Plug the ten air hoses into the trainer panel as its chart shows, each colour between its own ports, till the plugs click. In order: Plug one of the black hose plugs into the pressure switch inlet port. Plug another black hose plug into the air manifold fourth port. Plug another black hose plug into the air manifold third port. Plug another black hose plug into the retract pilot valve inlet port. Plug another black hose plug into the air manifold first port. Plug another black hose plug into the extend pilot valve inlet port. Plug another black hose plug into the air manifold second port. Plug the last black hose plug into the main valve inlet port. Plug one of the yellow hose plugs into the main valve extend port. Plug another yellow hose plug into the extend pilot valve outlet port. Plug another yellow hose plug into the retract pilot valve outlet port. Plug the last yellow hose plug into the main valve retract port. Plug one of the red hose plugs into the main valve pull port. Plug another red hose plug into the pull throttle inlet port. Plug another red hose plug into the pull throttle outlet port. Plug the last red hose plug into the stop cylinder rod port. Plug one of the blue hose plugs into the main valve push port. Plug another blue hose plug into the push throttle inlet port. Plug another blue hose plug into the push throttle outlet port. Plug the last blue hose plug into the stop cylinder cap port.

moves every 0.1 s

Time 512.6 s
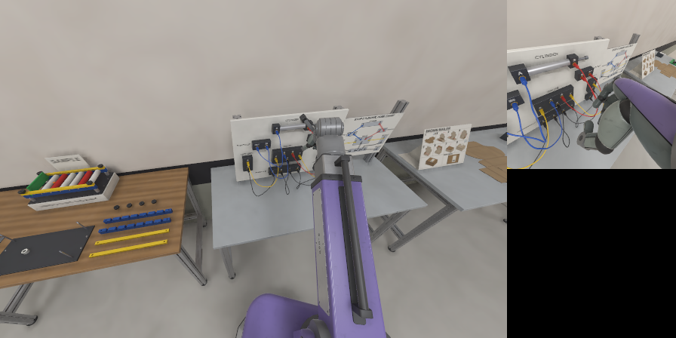C544 R557611396468589531572502569012t518526604i517570606m506536587r491532578l482532570e552578338

R517495478503491499500
R509497488
R504499494
hold
hold
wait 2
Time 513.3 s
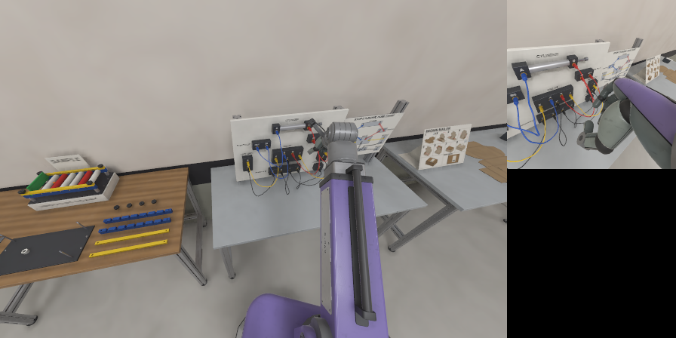C544 R561610392467589531568500573012t518526604i517570606m506536587r491532578l482532570e558578331

hold
R500500500
hold
R501499500500499500500
R501499499
hold
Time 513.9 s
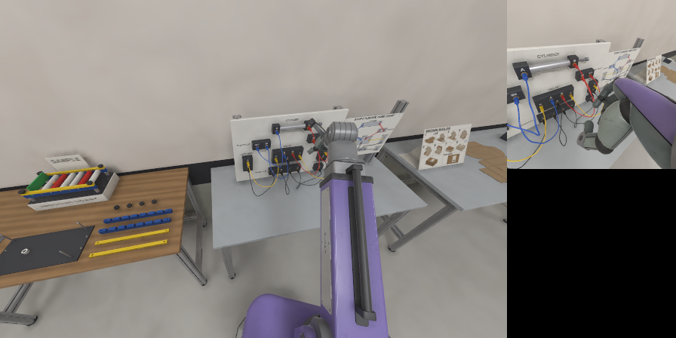C544 R560610392467589531568500574012t518526604i517570606m506536587r491532578l482532570e558578332

hold
hold
hold
hold
hold
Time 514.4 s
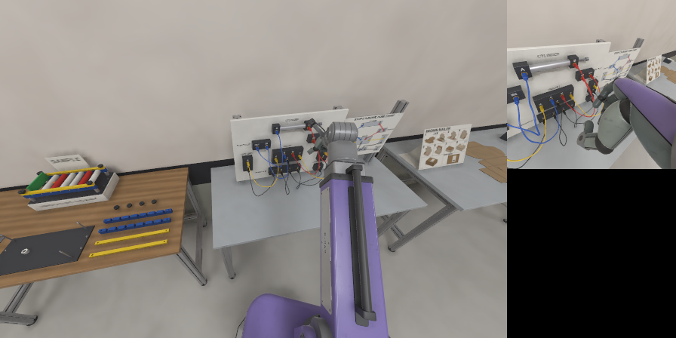C544 R560610392467589531568500574012t518526604i517570606m506536587r491532578l482532570e558578332

hold
hold
hold
hold
hold
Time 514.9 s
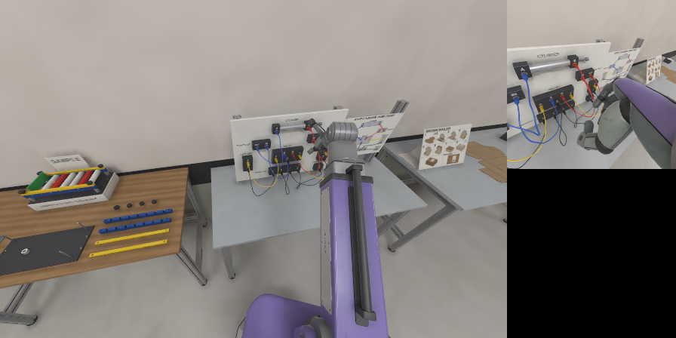C544 R560610392467589531568500574012t518526604i517570606m506536587r491532578l482532570e558578332

done
